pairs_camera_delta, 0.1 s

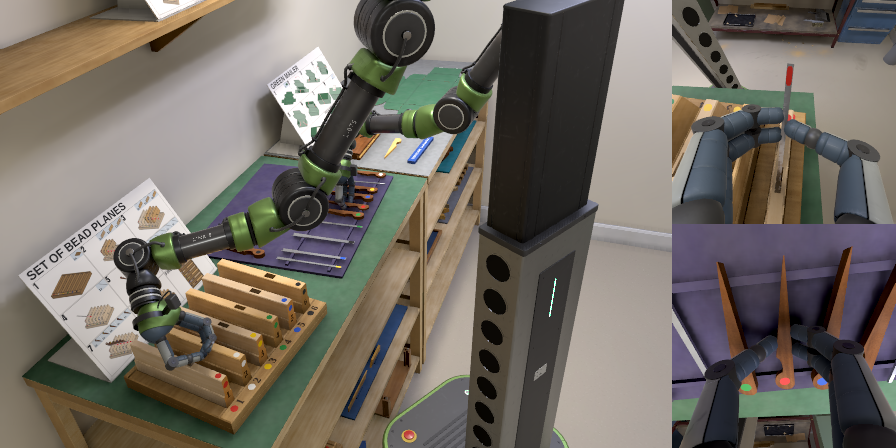R 27 -66 1797, 9 81 58, 32 -57 75, 12, tips 0 -15 145, 12 15 147, -12 15 147. L -249 255 1134, 77 63 7, -40 58 -71, 0, tips 0 9 127, 12 -8 131, -12 -8 131. Base. Camera 972, -8 -83 -55

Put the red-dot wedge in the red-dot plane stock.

R: position x=+0 y=+0 z=+0 grip=-12 thumb thumb_x=+0 thumb_y=+13 thumb_z=-5 index index_x=+0 index_y=-10 index_z=-4 middle middle_x=+0 middle_y=-10 middle_z=-4 | L: position x=-13 y=+14 z=+19 rotation rx=-0.1 ry=-0.2 rz=+0.2 thumb thumb_x=+0 thumb_y=-6 thumb_z=-3 index index_x=+0 index_y=+6 index_z=-4 middle middle_x=+0 middle_y=+5 middle_z=-2 | base forward=+0 left=+0 turn_left=+0.0
